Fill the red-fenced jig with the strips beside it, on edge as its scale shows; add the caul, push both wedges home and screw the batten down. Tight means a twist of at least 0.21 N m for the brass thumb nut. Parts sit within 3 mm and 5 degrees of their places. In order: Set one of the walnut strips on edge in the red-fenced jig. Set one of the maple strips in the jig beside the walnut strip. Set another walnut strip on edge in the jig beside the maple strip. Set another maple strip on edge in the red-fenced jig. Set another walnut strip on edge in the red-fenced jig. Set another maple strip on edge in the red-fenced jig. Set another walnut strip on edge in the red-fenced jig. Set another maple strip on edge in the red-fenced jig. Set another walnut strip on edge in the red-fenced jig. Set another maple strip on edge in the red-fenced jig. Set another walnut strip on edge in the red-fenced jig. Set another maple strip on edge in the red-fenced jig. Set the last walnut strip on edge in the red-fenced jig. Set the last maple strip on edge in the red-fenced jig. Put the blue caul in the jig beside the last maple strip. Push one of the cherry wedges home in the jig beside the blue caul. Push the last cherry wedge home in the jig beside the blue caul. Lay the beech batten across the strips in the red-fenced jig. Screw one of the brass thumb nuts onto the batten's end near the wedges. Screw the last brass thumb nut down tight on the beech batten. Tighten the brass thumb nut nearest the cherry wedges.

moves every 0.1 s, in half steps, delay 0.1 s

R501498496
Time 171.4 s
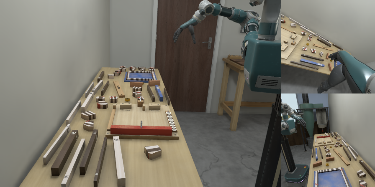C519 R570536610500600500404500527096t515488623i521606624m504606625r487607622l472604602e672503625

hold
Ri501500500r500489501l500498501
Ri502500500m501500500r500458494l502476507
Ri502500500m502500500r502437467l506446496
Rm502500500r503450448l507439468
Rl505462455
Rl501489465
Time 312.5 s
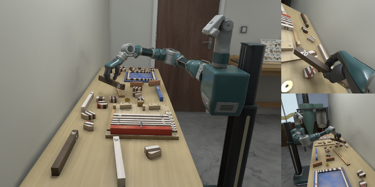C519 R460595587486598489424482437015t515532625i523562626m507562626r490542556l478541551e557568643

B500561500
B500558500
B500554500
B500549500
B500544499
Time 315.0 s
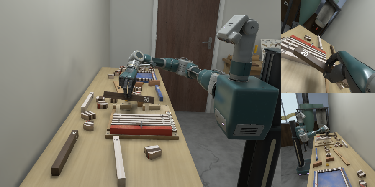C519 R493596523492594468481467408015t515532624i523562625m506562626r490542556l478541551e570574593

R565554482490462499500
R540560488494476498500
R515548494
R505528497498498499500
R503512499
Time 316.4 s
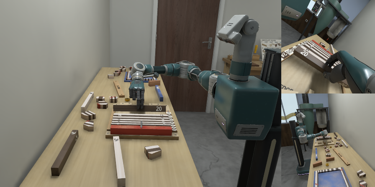C519 R502609521499593462498462407015t515532624i523562625m506562626r490542556l478541551e573578593

R511526474
R504518487
R502510494
hold
hold
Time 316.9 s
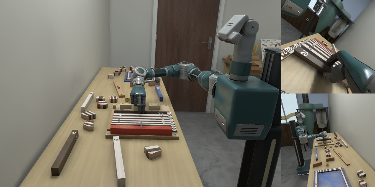C519 R504615517499593463499463407015t515532624i523562625m506562626r490542556l478541551e572580593

R503498499t500511497i499494498m500494498
R502500501t500504499i500498499m500498499
Rt500499500i500501500m500501500
R500498500t500499500i500502500
R502494501494500500500t500498500i500502500m500502500
R502490501487500500500t500498500i500503500m500502500
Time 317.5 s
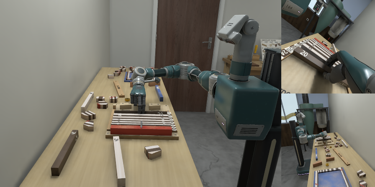C519 R504614517499592461500461408019t514529625i523564625m506564626r490542556l478541551e573580593

R502492488485500501500t500495500i500505500m500506500r500499501l500499501
R501496471485500499500t501490500i500510500m500510499r500497503l500499504
R503498467490500499500t501490500i500509500m500510499r500498506l500499503
R501500471l501499506
R501500477t500497499m500502500r500500503
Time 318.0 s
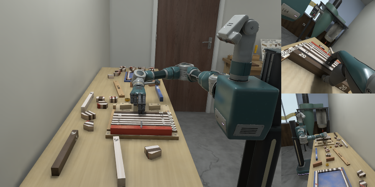C519 R504613511499588452499452412042t515518625i524575625m506575625r490540561l478540555e572581593

R501500484r500500502l501499504e494492500
Rr500500502e500492500
Rr500500502
Rr500500502
Rt500501500r500500502
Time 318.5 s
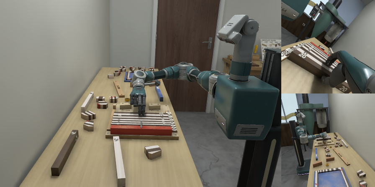C519 R504613510499588452499452412043t515517624i524575625m506575625r490540565l479539559e571580593

R503498499t500502501i500497500m500497500
R503492505t500505501i500496500m500496500
R501484511504498501500t500505500
R497466508512500502500
R492450506523506501500t501508498i500495499m500496499r500501498l500500498
R471444518530520498500t500501500i501500500m500499500r500501500l500500501
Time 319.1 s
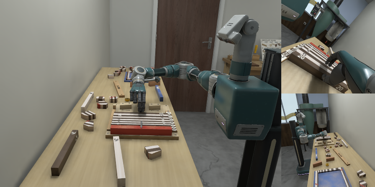C519 R503608512498591458499458409034t515522624i523571625m506571625r490540566l479539559e571579593

R447450537531534496500i500501500m500501500r500500501l500500501
R429470554522544497500l500500501
R417490563516550497500
R414498568512554496500t500499500
R412498567510556497500e484484492
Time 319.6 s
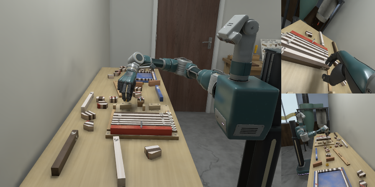C519 R482600528491598481459479411033t515523624i524571625m506572625r490540566l479539560e567574591

R412500567510556497500
R412498567510556495500
R412500567509556492500
R410500567509556492500
R410500567507554492500
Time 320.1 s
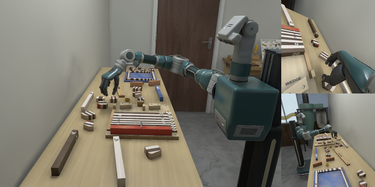C519 R458600547491599494418489444034t515522624i524571625m506572625r490540566l479539560e557569587

R410502567507554492500
R409502568505556491500e435476455
R412504567504554493500
R421522560504550493500
R433546549503542492500
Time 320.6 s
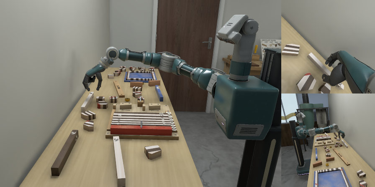C519 R436601565498600500401498485034t515522624i524571625m506572625r490540566l479539560e543564577

R458552530501526496500
R486550510
R501532503502502501500
R503514499
hold
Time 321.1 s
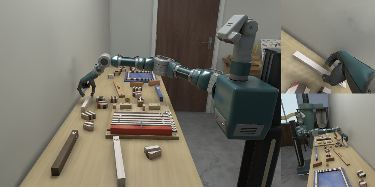C519 R428612571501600500400501502034t515522624i524571625m506572625r490540566l479539560e534568569

hold
hold
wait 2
R506512500499500502500t500503500i500498500m500497500
R508526501499502504500t500505500i500496500m500495500
R506528500i500496500
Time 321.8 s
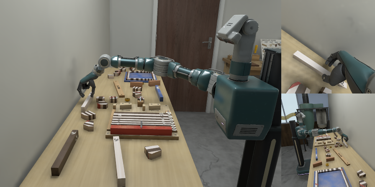C519 R428614571500600500400500502031t515524624i524570625m506570625r490540566l479539560e535570570

R504524499t500504500i500496500m500495500
R503516497t500504500i500495500m500495500
R501506496m500495500
Rt500504500i500495500m500495500e496496494
Rt500499500i500495500m500501500
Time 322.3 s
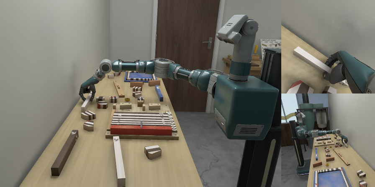C519 R428619571499600500400499502018t515529624i524563625m506563625r490540566l479539560e535571571

Ri500495500
Rt500506498i500499499m500497498r500500499
R503494499t501513497i499498499m500493498r500500497l500500498
R503486499t501517495i499496498m500492497l501500497
R503462497t501514496i499494498r500500497
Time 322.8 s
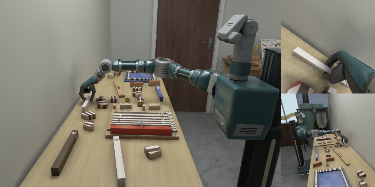C519 R428619571499600500400499502016t515530624i524562625m506562625r490540565l479539559e535570570

R505438497i499493497m499493497r500500497l501501497
R509416492502496501500i499493498r500500497
R519408487501490503500r500500497l500500498
R545422473500474506500r500500497l500500498
R573446459499460510500e562492555
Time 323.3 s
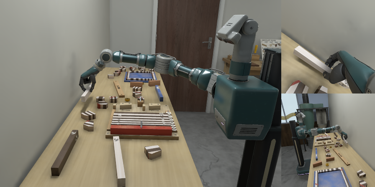C519 R430602570498600500400498499015t515531624i524562625m506562625r490540561l479540555e537564571

R587470449496450511500r500501497l500501498e573508559
R593488445496446511500e575520553
R593498445494446511500
R591500444492446510500r499501499l500501499
R591500444490446509500
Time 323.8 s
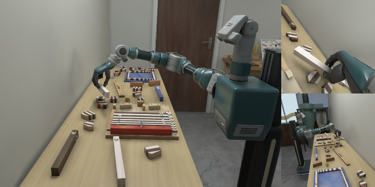C519 R452595557489599495411488456015t515531624i524562625m506561625r491541557l479541552e556567586

R593500445490444509500
R593500445489444509500r500502499l500501499
R591500444487446506500e537514515
R591500444487446506500e532510511
R591500444488444504500e523510508
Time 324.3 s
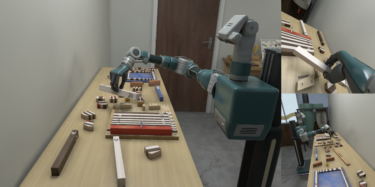C519 R476595542486597480445476420015t515531624i524562625m506561625r490543556l478542551e569573592

R590502446487444502500e518508504
R586506447487446502500
R575530454487454502500
R560554461490464499500
R536560476494478498500
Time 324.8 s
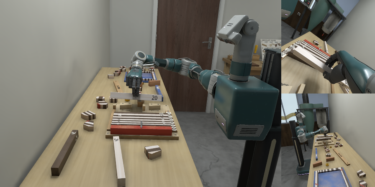C519 R499598528495594465490465407015t515531624i524562625m506561625r490543556l478542551e575575594

R514550490
R506530496498498499500
R503512497
hold
hold
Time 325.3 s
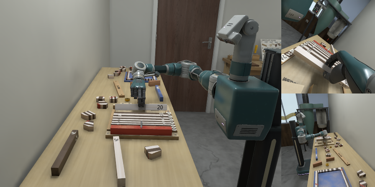C519 R504609525500592462499462408015t515531624i524562625m506561625r490543556l478542551e575578594

hold
R502514488501498503500
R503530478503498505500
R503528480501498504500
R502518488
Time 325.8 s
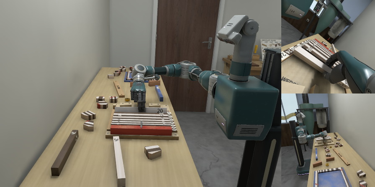C519 R504613522498593463501463407015t515531624i524562625m506561625r490543556l478542551e575579594

hold
R501502498
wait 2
Rt500510497i499495498m500494498
Rt500503499i500498499m500498499
R502498501t500499500i500501500m500501500
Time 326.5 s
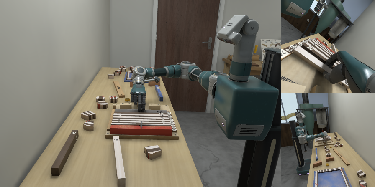C519 R504615521498593462501462407016t515530624i523562625m506561625r490543556l478542551e574579594

Rt500499500i500502500m500502500
R502496501494500500500t500499500i500502500m500502500
R502492501487500500500t500498500i500503500m500502500
R502494488485500499500t500495500i500506500m500506500r500499501l500499501
R503498472485500499500t500489500i500511500m500511500r500499502l501498504
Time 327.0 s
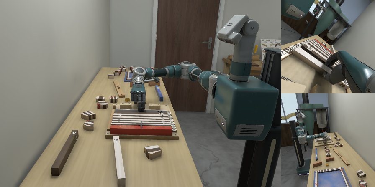C519 R504614522498590457501457410021t515528624i524565625m506565625r490543556l478542551e575579594

R503500467t500491500r500498506l500499503
R501500471497500501500m500508501r500499504l501498505
R501500477t500498500r500499507l500500503
R503500486m500501500l500500503
R503498492r500499503l500500502
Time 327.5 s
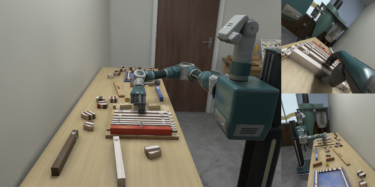C519 R504614515498588452501452412043t515518624i524575625m506576625r490541563l478540557e573580594

Rr500500502
Rr500500501
Rl500500501
Ri500498500m500498500l501499501
R501494504t500505500
R501484511t501508499i500497499m500497499r500500498l501500499
R497464503513504500500t501509499i500497500m500497499r500500497l500500498
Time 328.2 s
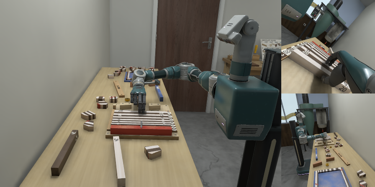C519 R503612516498588452501452412038t515521624i524573625m506574625r490540566l479539559e574580594

R491450489523508499500t500508499i500496500m500496500r500500497l500500497e484476497
R473444461530518498500t499497501i500501501m500501501r500500502l500500502e464470488
R451450439531532496500r500500502l500500502e443468481
R433470422524544498500e433466473
R424488413516552497500l500500501
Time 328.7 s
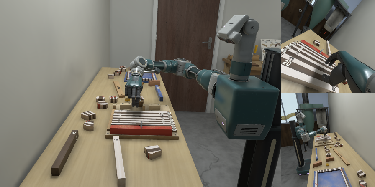C519 R495601507493596474483473405036t515522624i524573626m506573625r490540566l479539559e565574591

R420498407510556497500
R418500405508556496500
R420500407508556494500
R418500407508556494500e412438411
R418500407508556494500e415438395
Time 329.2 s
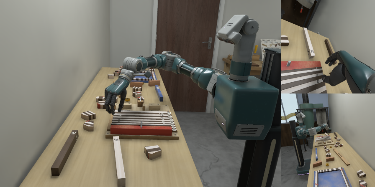C519 R470600481489599490433485427037t515521625i524573626m506573625r490540566l479539560e538558570

R417502408506556494500
R415502408504558493500
R415502408505558491500
R415502408505556491500e443486343
R416508410503554491500e455500335
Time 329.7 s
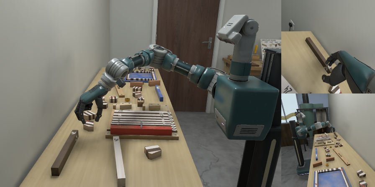C519 R447600456495600499405495470037t515521625i524573626m506573625r490540566l479539560e519549533

R426524420503550492500
R440546433500542494500
R465554461499526496500e484562416
R488552485501512498500e489558469
R500536500e493540496
